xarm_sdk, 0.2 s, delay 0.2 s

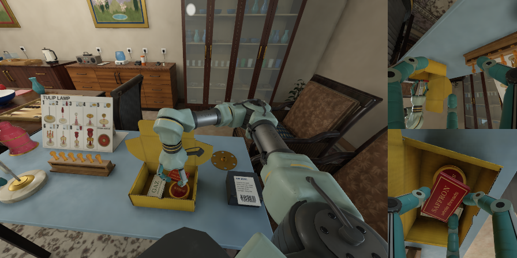R 404 -202 111, 0 0 -100, -54 84 0, 49, tips 0 -46 147, 23 14 145, -21 14 145. L 599 263 190, 4 -64 -77, 84 43 -32, 85, tips 0 51 147, 43 -25 147, -43 -25 146. Base. Head -37 34. Camera 97 -53 563, 66 -50 -57, -60 -80 0
right.set_servo_cartesian([403.6, -202.4, 111.5, -180.0, 0.0, -147.4])
right.set_gripper_position(293)
right.move_thumb(0.0, -46.0, 146.7)
right.move_index(22.5, 13.6, 144.8)
right.move_middle(-20.9, 13.9, 144.6)
left.set_servo_cartesian([598.8, 263.3, 189.6, -157.4, 34.0, 130.4])
left.set_gripper_position(507)
left.move_thumb(0.0, 50.9, 146.6)
left.move_index(43.2, -25.3, 146.5)
left.move_middle(-43.2, -25.3, 146.4)
base.move(0.0, 0.0, 0.0)
head.move(-37.0, 34.4)

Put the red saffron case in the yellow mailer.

right.set_servo_cartesian([403.4, -202.7, 57.7, -180.0, -0.1, -147.4])
right.set_gripper_position(202)
right.move_thumb(0.0, -27.9, 143.2)
right.move_index(23.7, 2.5, 142.8)
right.move_middle(-21.3, 3.1, 142.7)
left.set_servo_cartesian([598.7, 263.5, 189.7, -157.4, 33.9, 130.4])
left.set_gripper_position(509)
left.move_thumb(0.0, 51.5, 146.6)
left.move_index(42.8, -25.5, 146.5)
left.move_middle(-42.8, -25.4, 146.3)
